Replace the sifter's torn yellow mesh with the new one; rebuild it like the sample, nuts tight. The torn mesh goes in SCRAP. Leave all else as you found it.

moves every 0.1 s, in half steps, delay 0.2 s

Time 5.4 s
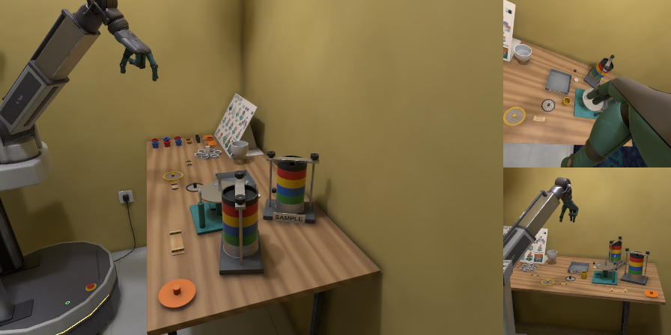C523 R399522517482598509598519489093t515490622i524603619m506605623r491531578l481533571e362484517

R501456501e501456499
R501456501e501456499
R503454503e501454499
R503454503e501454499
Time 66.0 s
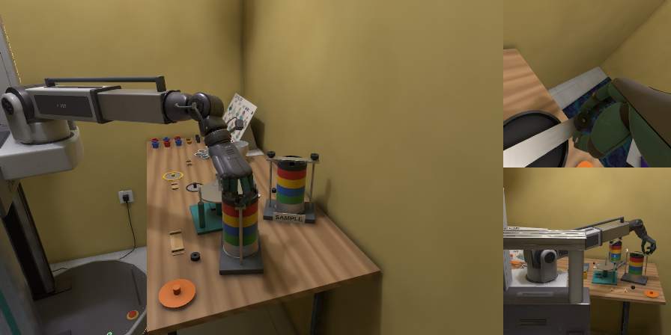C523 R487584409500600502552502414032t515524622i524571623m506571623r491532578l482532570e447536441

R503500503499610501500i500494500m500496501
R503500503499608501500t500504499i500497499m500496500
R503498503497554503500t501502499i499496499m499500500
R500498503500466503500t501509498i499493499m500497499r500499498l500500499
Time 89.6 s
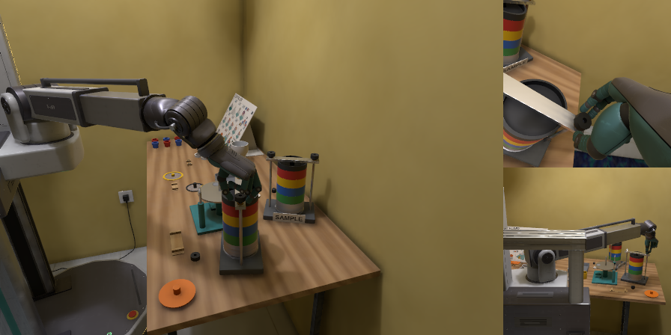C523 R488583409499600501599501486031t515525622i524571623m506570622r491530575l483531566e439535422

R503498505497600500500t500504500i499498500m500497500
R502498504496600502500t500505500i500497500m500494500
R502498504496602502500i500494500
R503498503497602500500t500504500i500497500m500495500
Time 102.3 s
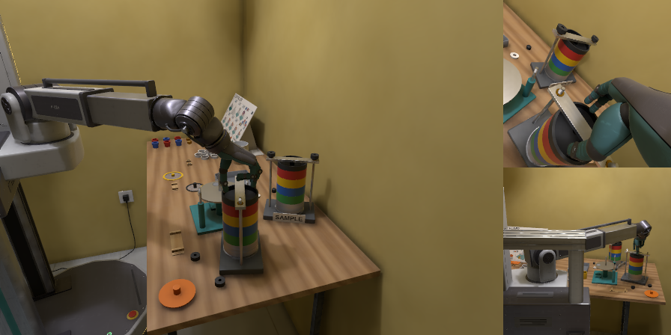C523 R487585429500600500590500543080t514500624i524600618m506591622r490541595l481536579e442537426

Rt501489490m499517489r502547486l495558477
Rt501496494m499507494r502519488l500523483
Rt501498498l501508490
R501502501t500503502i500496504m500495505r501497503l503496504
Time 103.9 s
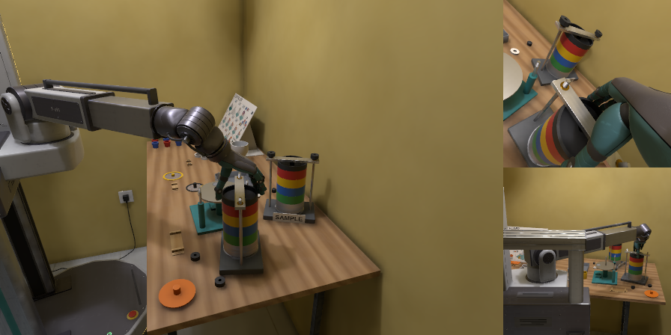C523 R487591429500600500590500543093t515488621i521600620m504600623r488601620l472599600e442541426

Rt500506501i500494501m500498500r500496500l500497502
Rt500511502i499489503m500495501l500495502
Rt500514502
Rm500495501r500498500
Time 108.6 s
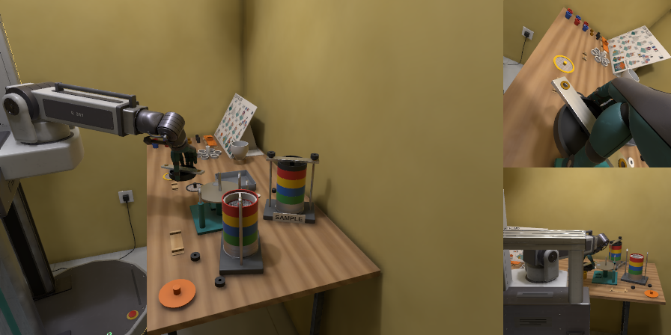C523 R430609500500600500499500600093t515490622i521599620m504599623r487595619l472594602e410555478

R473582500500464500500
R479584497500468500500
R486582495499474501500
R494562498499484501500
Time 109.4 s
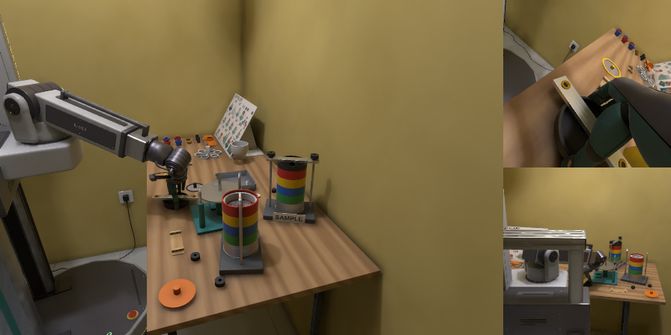C523 R421638500500600500462500593093t514490622i521599620m504599623r487595619l472594602e412580481

Rt501510502i500494502m501498500l501499501
Rt500503501i500498501m500499500r500499500l500500501
R501504501t500499500i500501500m500501500r500501500l500501500
R501500501l499502499
R503488500l499503498
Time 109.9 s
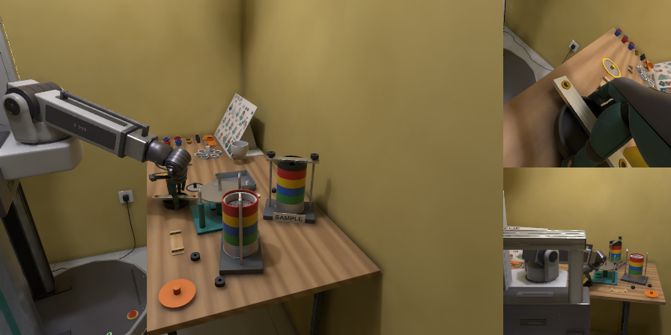C523 R421638500500600500463500593093t514489621i521600620m504599623r487595619l472594602e412580481

R503474500t500500499m500501500r500501500
R501466501t500498498i500502499m500503500r500503500l500503498
R504462501500502500500t499494496i500507497m500509498r500507500l501504497
R517456493500508500500t501490496i500512494m500513495r500512498l500513491
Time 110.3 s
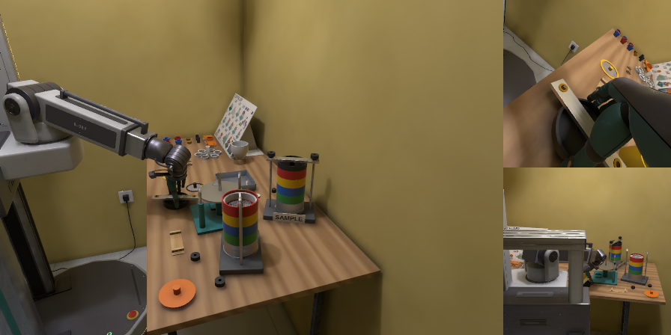C523 R421635500500600500463500593093t514488621i521600620m504600623r487597619l471597601e412578481

R532450485500516500500t497493497r500514496l500513491
R547438477500524500500t500497498r500511495
R559426472500530500500t501501499
R566422468500534500500t502502500
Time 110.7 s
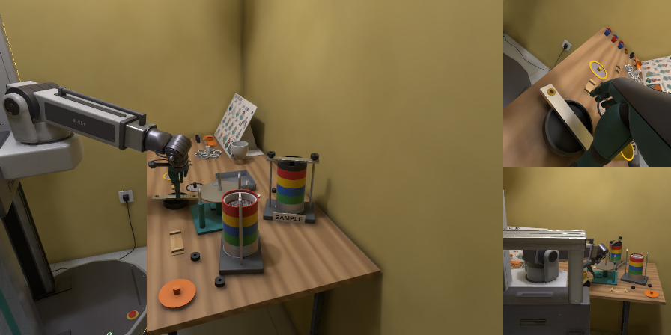C523 R426624498500600500470500596093t513479617i521611615m503613619r487610617l471609593e413570479

R570424463500534500500l500499501
R573430460500534500500
R574434459500534500500
R575440454500534500500
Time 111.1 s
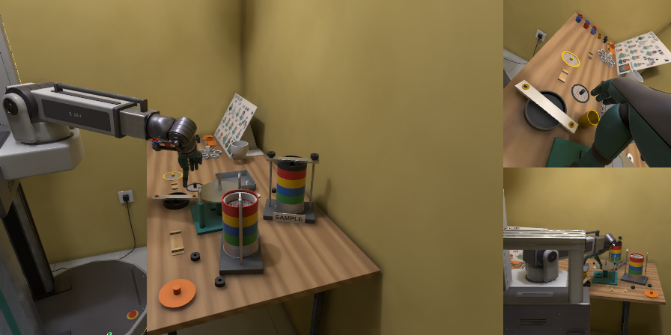C523 R440607490500600500495500600093t515481617i521613614m503614618r487614614l471611592e420557471

R575448449499534499500
R573458442499536499500
R570466434500536497500
R568476424500536497500
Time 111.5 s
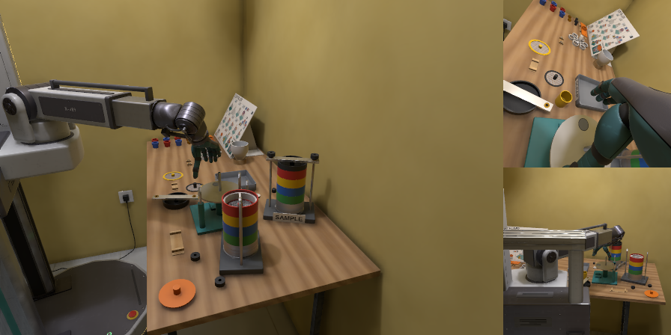C523 R455595479499600500520500598093t515481617i521613614m503614618r487614614l471610592e429546462

R563486417499536499500
R557494412500536500500
R553500408500536500500
R551502403499536499500
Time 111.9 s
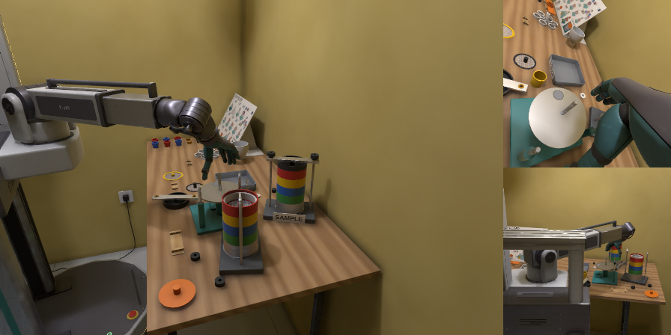C523 R469590463500600500545500589093t515481617i521613614m503614618r487614614l471610592e437541448

R550502405499536499500
R548502409497536500500
R545502417497532500500
R537500434499526499500
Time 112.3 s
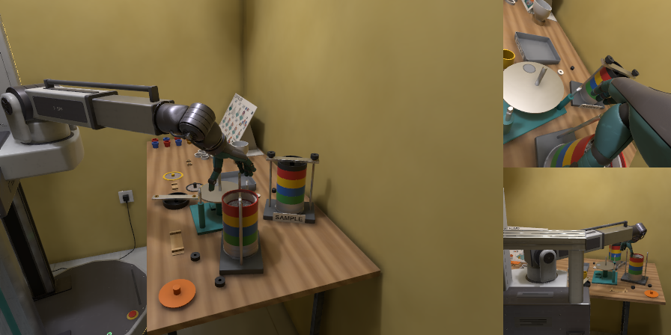C523 R480590442500600501568499574093t515481617i521613614m503614618r487614614l471610592e442541432

R528498453499520499500
R516500476
hold
hold
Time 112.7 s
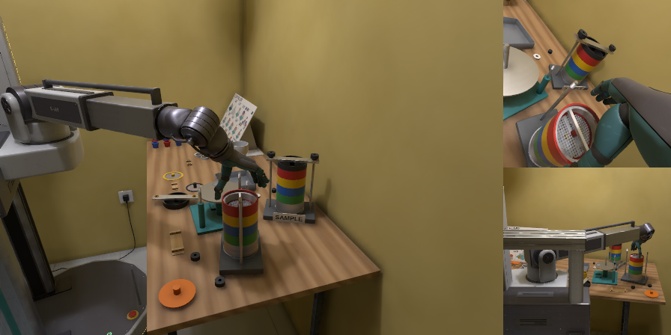C523 R487589429500600501579500561093t515481617i521613614m503614618r487614614l471610592e446540422

hold
R501500501
hold
R503508503
R502518504
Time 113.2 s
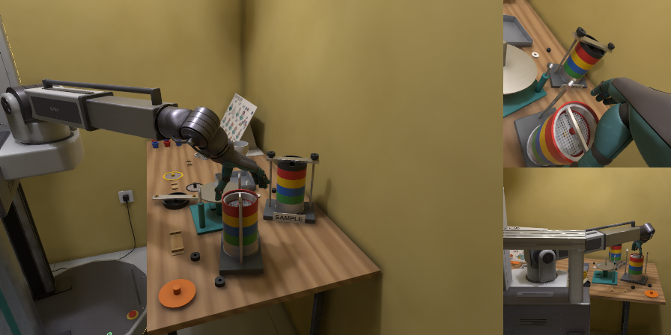C523 R487590428500600500579500561093t515481617i521613614m503614618r487614614l471610592e446541422

R502522504
R502520504t500501501i500497502m501497501l500498502
R502520504t500504503i500493504m501494503r500496503l500495504
R501520501t500508505i500490505m500491505r500493505l501492506
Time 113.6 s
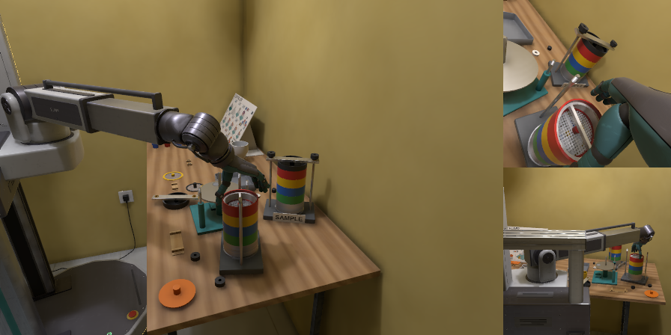C523 R487593429500600500579500561093t515481617i521613614m503614618r487614614l471610592e446543422

R501512501t500511505i500489505m500489504r500490505l501491506
Rt500509503i500495502m500489502r500489503
R500500503499500499500t500504501i500501500m500496501r500493501l500496502
Rt501493497m500496500r500496500l500497502
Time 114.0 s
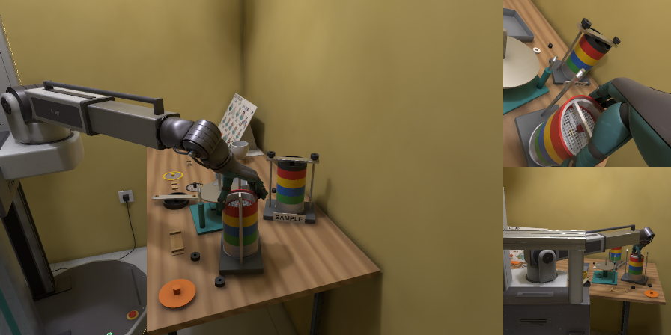C523 R487597429500600500579500561093t515489621i521603619m504603623r487606619l472601599e446547422

Rt500502500i500497501m500501500r500496500
Rt500509501i500494502m500498500r500497500
Rt500517503i500491502m500497500
Ri500492502r500499500l500499501
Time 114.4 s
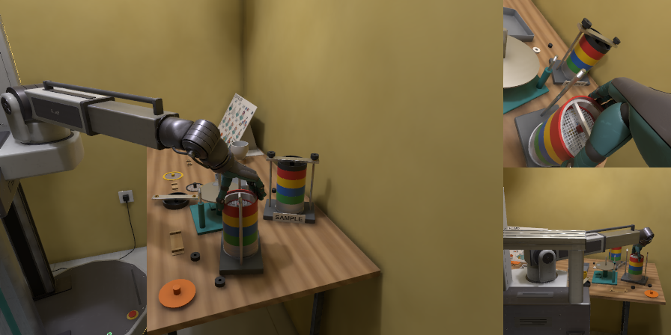C523 R487597429501600500579500561093t515488621i521603619m504600623r487599619l472597601e446547422

Rt500515503i499488503m500492500r500498500l500498501
R503500503m500491500r500496500l500497502
hold
Rt501516503i500491503m500494501
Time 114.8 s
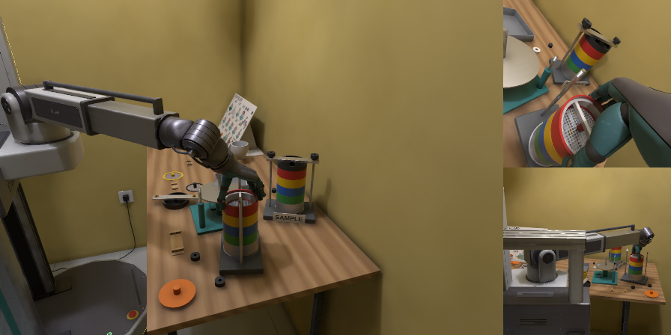C523 R487596429500600500579500561093t515491622i521601620m504600623r487597619l472596601e446547422

hold
R500498503
R500486503
R501468501
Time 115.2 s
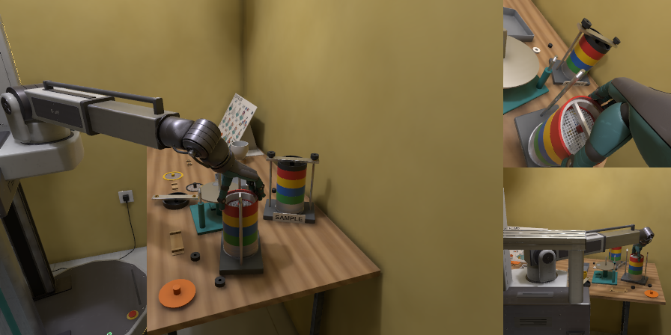C523 R487596429500600500579500561093t515490622i521601620m504598623r487594619l472594602e446546422

R500450503
R500436506499502501500
R499424510
R500418516500502500500
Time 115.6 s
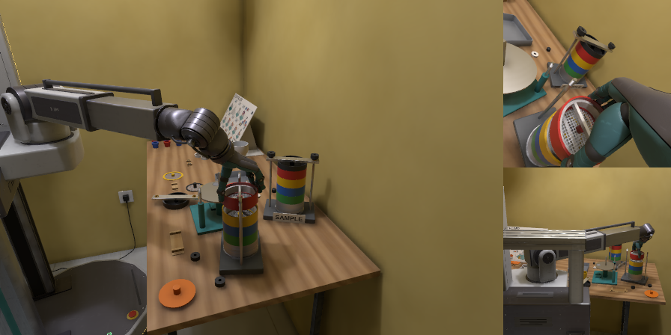C523 R487588429500600500580500561093t515490622i522600620m504598623r487594619l472594602e446541422

R495418527500504500500
R491424540500506500500
R488444556500510500500
R484468572500512500500
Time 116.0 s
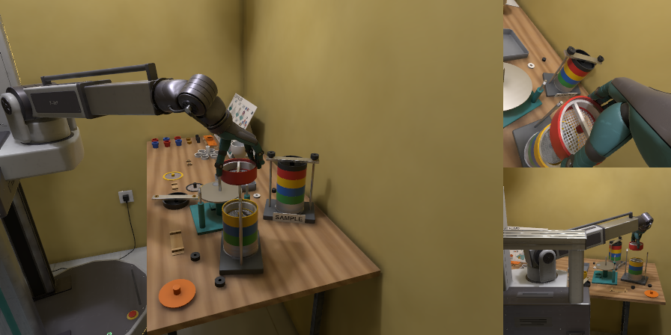C523 R486571433500600499581500558093t515489622i522600620m504598623r487594619l472594602e445526426

R482498586500514500500
R483520592500516500500
R484538596501516501500
R487546596500516500500t499517502i499492502m501495500
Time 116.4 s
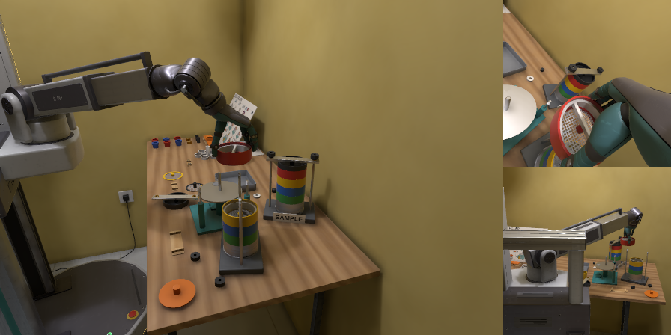C523 R482567449500600499586500550093t515490622i522600620m504598623r487594619l472594602e439520440

R491550594501518499500
R494552594501518499500
R501552595500518500500
R507548597500518500500
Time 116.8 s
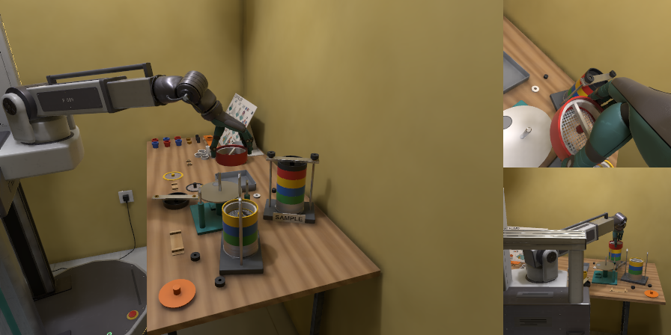C523 R480577469500600500592500538093t514490622i521600620m504598623r487594619l472594602e433529461

R514544598500518500500
R521542596500520500500
R528542592500520500500
R534540589500518500500t501516503i498493502
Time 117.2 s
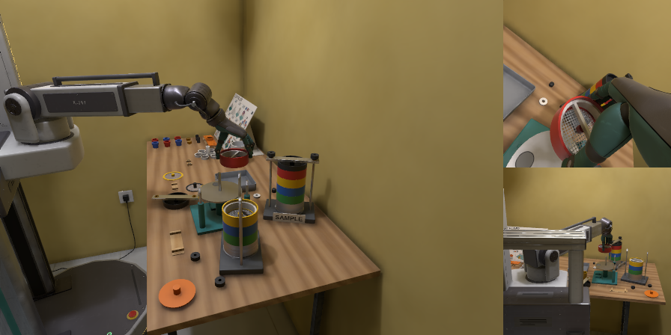C523 R482587490500600499597500525093t514490622i521600620m504598623r487594619l472594602e431538481

R539542588501520499500
R546544587501520499500
R552548583500520500500
R554552580500520500500
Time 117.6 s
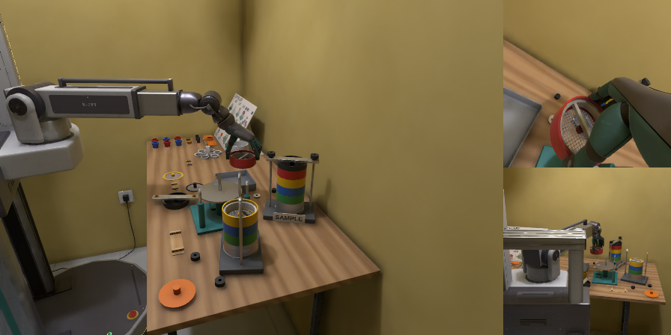C523 R489597509500600500600500510093t515489622i521600620m504598623r487594619l472594602e436545500

R554558578500520500500
R557558575500520497500
R558562570500520497500
R556564566501518499500
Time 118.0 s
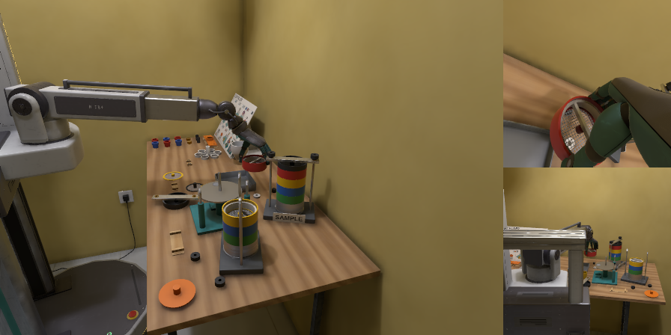C523 R501609526499600499600501495093t515489622i520600620m504598623r487594619l472594602e447555519

R553564561500518500500
R549564557500516500500
R543562548501514499500
R535560536501510499500
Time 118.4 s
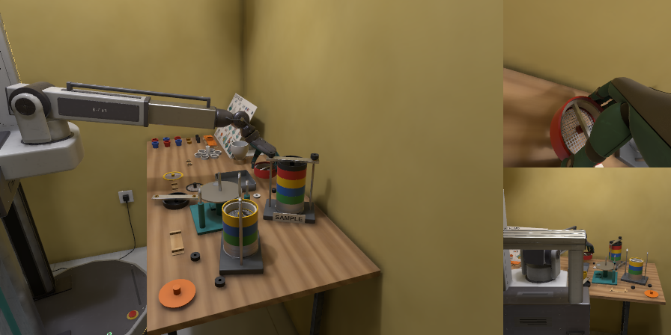C523 R513622540499600499598500481093t515489622i520600620m504598623r487594619l472594602e460567535

R521548521500506500500
R507536507
R500518500
hold
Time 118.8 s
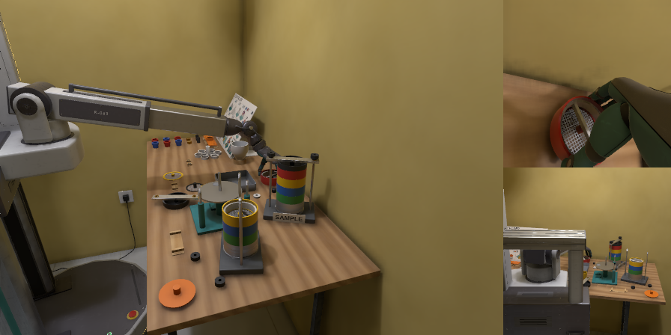C523 R519634547500600500597500474093t515489622i520600620m504598623r487594619l472594602e468579544

hold
Rt500509501i500496501m500497500
R500506500t500501500i500499500m500499500
Rt500499500i500501500m500501500r500501500
R501502499l500501500
R500486497t500499499m500501500r500502500l500502499
R500468497t500499499i500501500m500501500r500502500
R500458500t499495497i500504498m500504500r500505500l500504498
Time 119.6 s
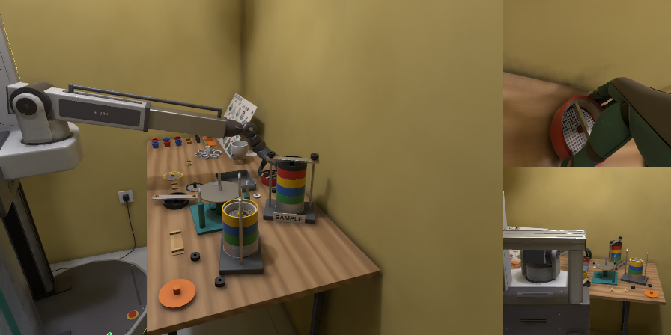C523 R519635547500600500597500474093t515488621i520603619m504600623r487595619l472594602e468580544

R500458500t500492496i500509496m500511497r500506501l500508496
R500474500i500508495m500512495r500511498l500511493
Rt499497498i501505496m500509496r500514495
Rt500501500r500511495l500507495
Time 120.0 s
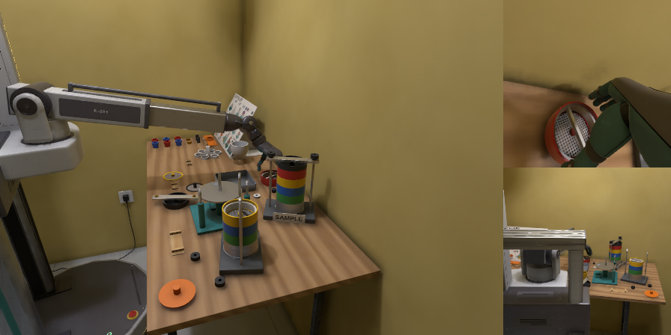C523 R519627547500600500597500474093t514484619i521606618m504604622r487600620l472598600e468573544

hold
hold
hold
hold
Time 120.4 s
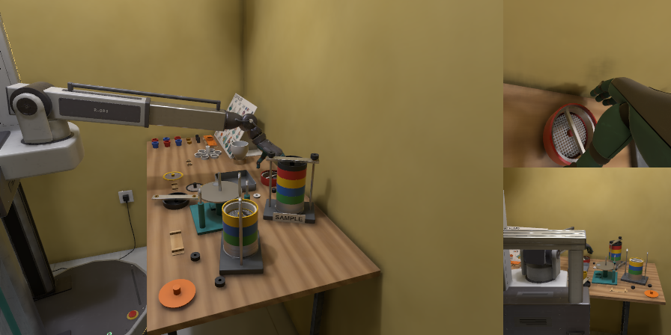C523 R519626547500600500597500474093t514482617i521611614m504613619r487613615l472608594e468572544

R500500497
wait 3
Ri500500501
Rt500502501i501498502m501499500r500492503l500499501
Rt500505503i502495504m501497502r500465505l500483509
Rt501507504i502493504m502494504r502436490l504452508
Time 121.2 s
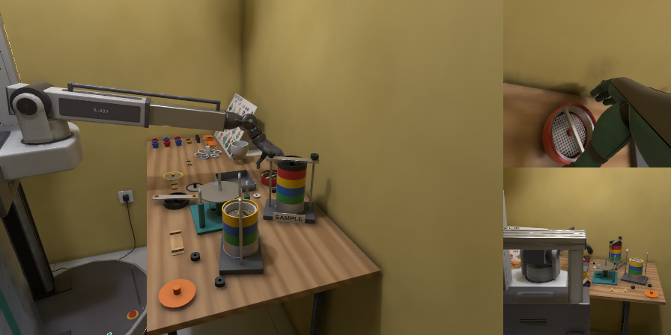C523 R519626547500600500597500474093t515482618i521611614m504613619r487614615l472609593e468572544

Rt502506503m502493504r503432469l508432488
Rt500504502r504451459l509442471
Rr502478472l506469473
Rr501493486l503490483
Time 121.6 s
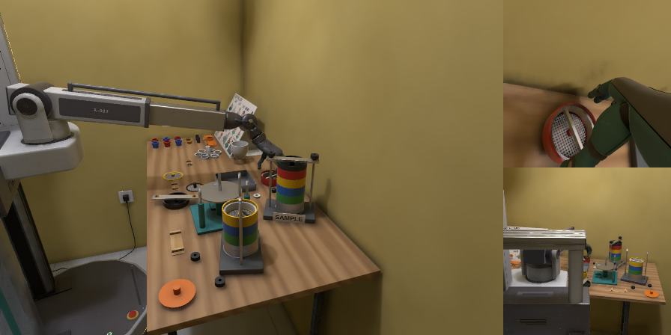C523 R519626547500600500597500474093t516488621i523605618m506608622r489554609l475565603e468572544

Rl502497493
R495494493t500504500i500496501m500496500r500499497l502499495
R486484477t500508500i500493502m500493500
R473472458500498500500t500511500i500491503m500490500
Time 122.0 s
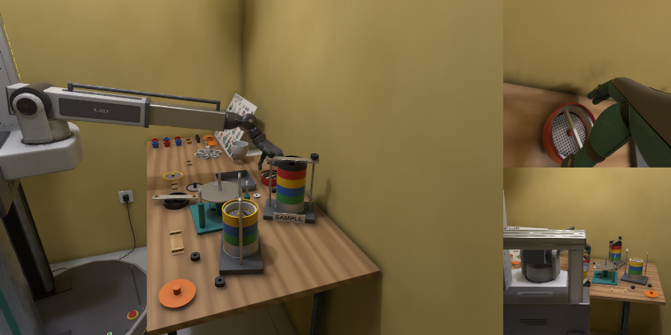C523 R519626547500600500597500474093t515490622i524604619m506605623r491532580l480533574e468572544

R464462441t500511500i500492503m500489500
R456456432500498500500t500511500i500491502m500489500
R454452425500498500500t500511500i500493501m500489500
R453450423500496500500t500510500i500492501m500489500
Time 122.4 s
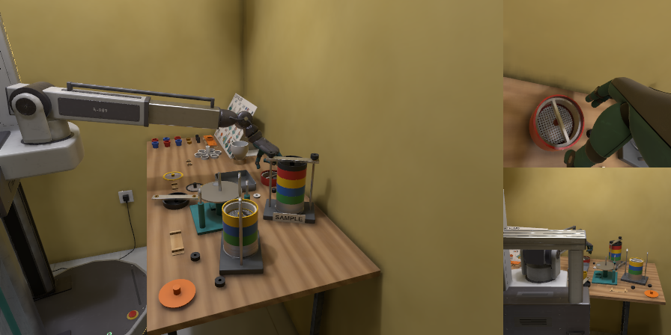C523 R514621538500600500597500475080t515500622i523596621m506595623r491531579l481533571e462567536

R453450423499496501500t500507500i500491501m500488500
R454450422499496501500t500506500i500490500m500488500
R454452422t500505500i500489500m500488500
R457454422500496500500t500505500i500491500m500493500
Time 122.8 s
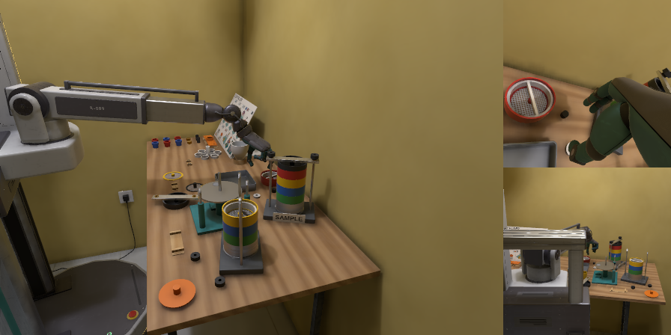C523 R503610522500600500597500478056t515512622i523586623m506581623r491531579l481533571e451558521

R460456422500494500500t500506500i500491500m500495500
R465458418499494501500t500507500i500495500m500497500
R471464415499494501500t500507500i500494500
R479468412500494500500t500504500
